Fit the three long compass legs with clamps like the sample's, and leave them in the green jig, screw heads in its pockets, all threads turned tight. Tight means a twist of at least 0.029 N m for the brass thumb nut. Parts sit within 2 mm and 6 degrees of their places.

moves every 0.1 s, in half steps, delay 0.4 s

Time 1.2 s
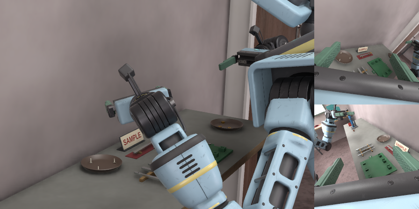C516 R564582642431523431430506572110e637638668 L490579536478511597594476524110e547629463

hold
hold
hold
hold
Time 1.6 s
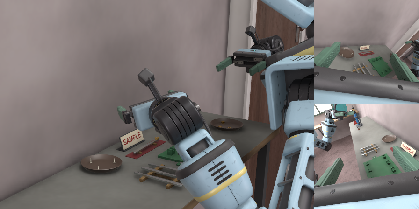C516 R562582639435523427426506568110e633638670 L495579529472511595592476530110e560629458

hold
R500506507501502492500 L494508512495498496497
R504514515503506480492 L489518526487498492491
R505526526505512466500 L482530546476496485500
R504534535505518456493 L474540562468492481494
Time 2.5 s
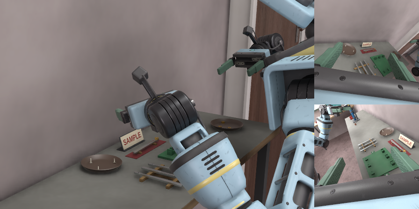C516 R563586643436533431431515571102e635635675 L493583535472522593590473534101e556623454

R504518522505516476500e528464534 L485522534481492492500
R506516521504516479494e518470524 L485522529484492492494e462400496
R503514518505514484500e513478518 L485520516486492491500e468466514
R502512513505512486500e513478518 L488516514488494494500e465546539
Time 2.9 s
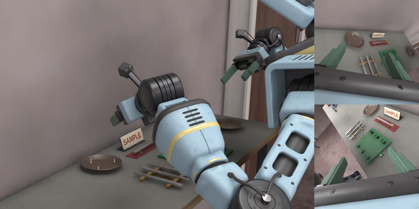C516 R564593651440556444452530582091e639627684 L487592548470547583584471547088e543602448

R501510512503510488500e515478516 L490514520489496496500e461558547
R502510513502510489500e515478516 L491514522491494494500e467534543
R504510515503512490500e514480515 L492512519491494494500e470526540
R504510512504510489500e507484510 L493512518489496496500e469526541
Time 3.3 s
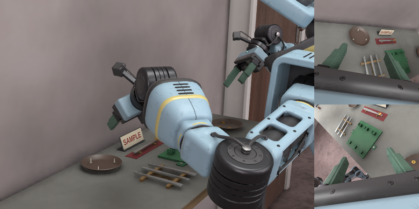C516 R565597655443567453467534588085e644620689 L484597554469560574579472555082e534587448

R502512513505512486494e503482510 L490514520488494494493e469530551
R502522526507524480500e516462521 L481528537480488490500e452536582
R507530540511534472491e518450527 L474540555470484487488e436528611
R509534546514542469500e515444526 L471542565465482487500
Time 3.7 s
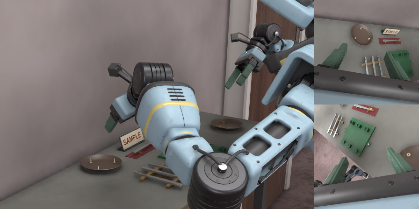C516 R566600658446573459478535591085e647615693 L482600559469566568576474560082e527597458

R509534546515544471494e506452521 L470540563465480487493
R511532544518544474500e500456517 L470540560466480488500
R511532544519546475495e499456516 L474540558467480490500e464480608
R511532547520548480500e498456514 L481528547472484493500e474468578
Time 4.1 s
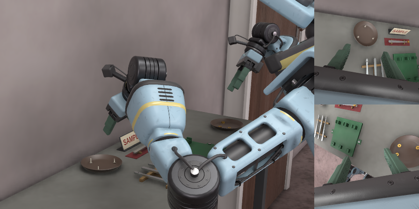C516 R567604663452583472499531595073e649608697 L479606567469578555570479569069e517603475

R510530543520544483497e493464510 L487518530482490496500e483468543
R509522531516534488500e493472508 L492508513492494499500e492480519
R505512519511522494500e496478505 L497502502498498501497
R503506510506512498500e497486502 L500500500
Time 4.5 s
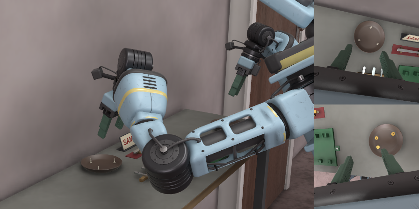C516 R569611673465594498536515592062e650598701 L473615581471592527558494582062e507601501

R501502504
hold
hold
hold
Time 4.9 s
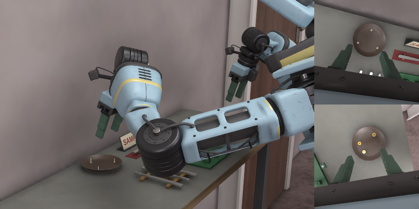C516 R570616680475595517559501580059e649591703 L471617585471594518553501585059e505597507

hold
L490516510500482497489
L477532523499462496470
L467548535499444498500e498500557
L462554539500434500474e500496566
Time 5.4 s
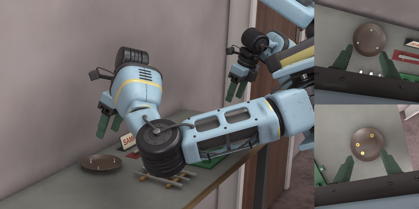C516 R571617681476595518561500579059e649591703 L471617585471594518553500585059e505597507

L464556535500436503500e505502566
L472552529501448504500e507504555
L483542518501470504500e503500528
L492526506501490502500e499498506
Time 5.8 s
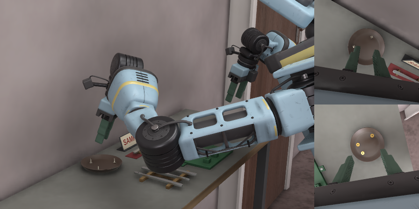C516 R571617681476595518561500579059e649591703 L466625591468595508524500597022e505598514

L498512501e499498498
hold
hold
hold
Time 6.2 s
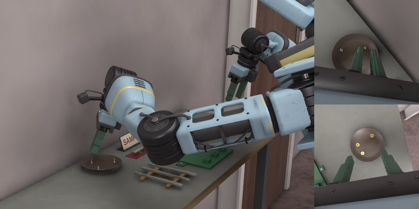C516 R571617681476595518561500580059e649591703 L461635596466594497493500600016e506598525

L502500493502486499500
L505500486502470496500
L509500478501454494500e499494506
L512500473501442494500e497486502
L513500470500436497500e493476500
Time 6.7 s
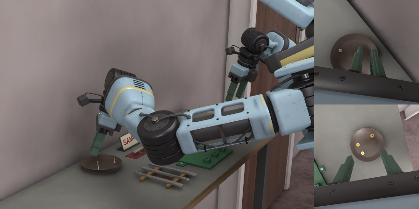C516 R571617681476595518561500580059e649591703 L461636596466594498493500600016e506597525

L514500469500434497500e490468497
L514498469499434498500e490462497
L513498470496438501500e492462499
L511498474495448504500e493470500
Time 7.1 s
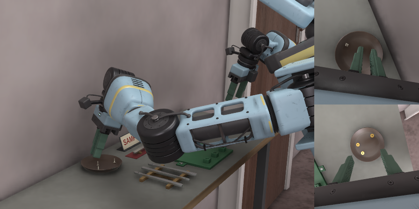C516 R571617681476595518561500580059e649591703 L462636592471595489462499592016e506596526

L507498482497462502500e496478501
L503498490498480501500e498488501
hold
hold
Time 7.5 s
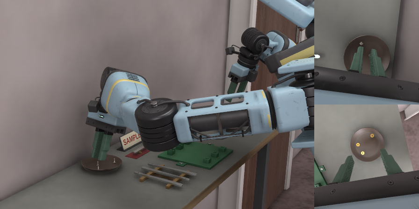C516 R571617681476595518561500580059e649591703 L465636585480595475423500564016e504589526

hold
L501512502
L501522502
L500528500
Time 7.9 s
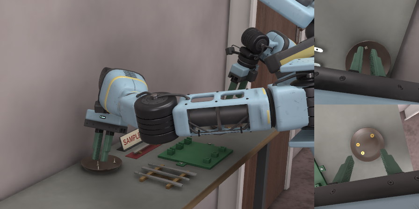C516 R571617681476595518561500580059e649591703 L466636582483594470413500549016e503586526

L500524500
L502514499
hold
L500502500
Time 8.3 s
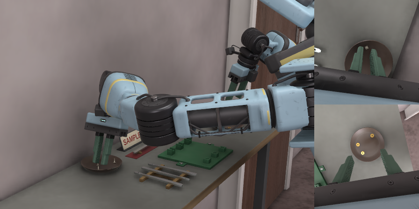C516 R571617681476595518561500580059e649591703 L466639583483594471413500550016e503587526

hold
L500500500500500500497
hold
L500500500500500500497
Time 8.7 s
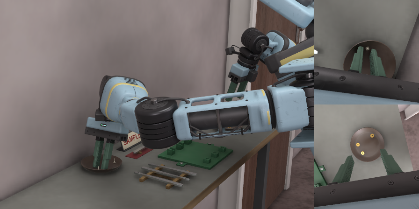C516 R571617681476595518561500580059e649591703 L466641582483594471413500550016e504589526

L500500500
L500500500500500500497
hold
L500500500500500500497
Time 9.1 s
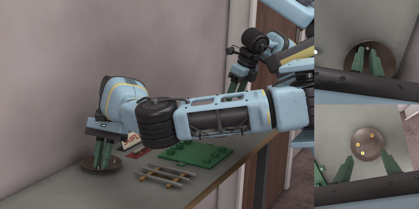C516 R571617681476595518561500580059e649591703 L466641582483594471413500550010e504589526

hold
hold
hold
L500492500
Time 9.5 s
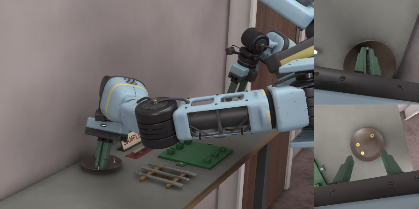C516 R571617681476595518561500580059e649591703 L466641582483594471413500550002e504589526

L500480500500500500507
L503462500502502499500e494472495
L512452506503508498500e491458492
L542462519504532492500e490454487
L574480532505556484500e495476481
L590490539507568482500e498494484
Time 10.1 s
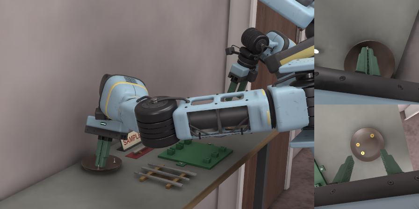C516 R571617681476595518561500580059e649591703 L466639582483594471413500550001e503588526

L594496541508572484500
L597498542509574486500
L596496540508572487500
L594496541508572491500
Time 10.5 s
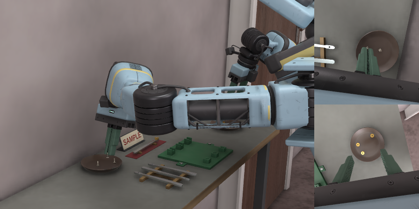C516 R571617681476595518561501580059e649591703 L475632586483596477427504568002e502580523

L595496543509574496500
L597496542510576497500
L594496541509574498500
L595496543510574503500e504496532
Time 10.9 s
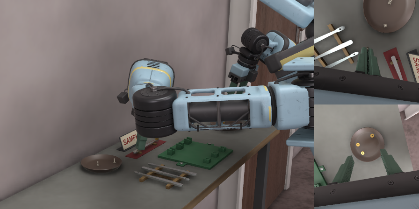C516 R571617681476595518561500580059e649591703 L496631595485599491474504596002e502581521

L597496542509574506500
L597494542512574509500
L595494543513574510500
L594496541511572514500
